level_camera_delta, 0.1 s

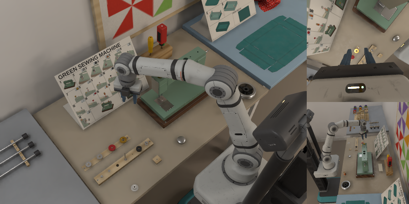R -100 1091 850, 1 100 0, 97 -1 -23, 40. Base. Camera 2079, 0 79 61, 100 0 0

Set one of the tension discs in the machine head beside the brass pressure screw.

R455535462499470501500 B500500500
